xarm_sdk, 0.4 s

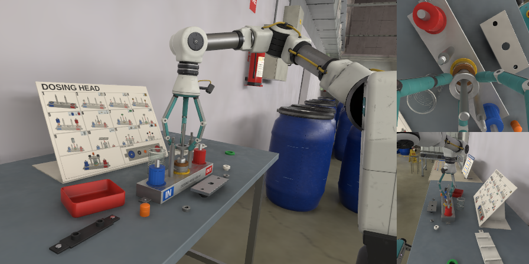R 526 -55 118, 0 0 -100, -53 85 0, 39, tips 0 -24 200, 24 14 200, -22 13 199. Base. Camera 113 584 308, 48 -85 -19, -86 -51 9
arm.set_servo_cartesian([525.8, -55.1, 117.7, -179.8, 0.2, -147.8])
arm.set_gripper_position(188)
arm.move_thumb(0.0, -23.9, 199.6)
arm.move_index(23.8, 13.8, 199.5)
arm.move_middle(-22.2, 13.2, 199.3)
base.move(0.0, 0.0, 0.0)

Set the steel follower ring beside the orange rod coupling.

arm.set_servo_cartesian([511.3, -28.4, 236.7, -179.8, 0.1, -147.8])
arm.set_gripper_position(113)
arm.move_thumb(0.0, -11.8, 196.5)
arm.move_index(7.6, 3.9, 194.5)
arm.move_middle(-9.2, 5.1, 195.2)
base.move(0.0, -0.1, 0.0)
